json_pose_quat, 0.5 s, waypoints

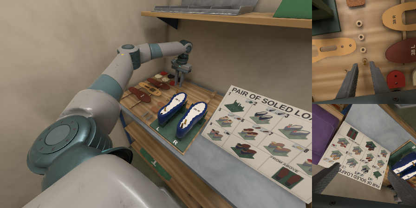R 414 -219 387, 48 26 -84, -47 88 0, 128. L 727 395 97, -1 0 -100, 0 100 0, 30. Base. Camera 116 56 541, 53 49 -69, 68 -73 0
{"right": {"position": [0.414, -0.219, 0.387], "rotation": [0.275, -0.232, 0.931, 0.069], "gripper": 0.128}, "left": {"position": [0.727, 0.395, 0.097], "rotation": [0.005, 0.002, -1.000, 0.001], "gripper": 0.030}, "base": [0.000, 0.000, 0.000]}

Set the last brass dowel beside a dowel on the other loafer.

{"left": {"position": [0.733, 0.397, 0.047], "rotation": [0.000, 0.002, -1.000, -0.001]}}
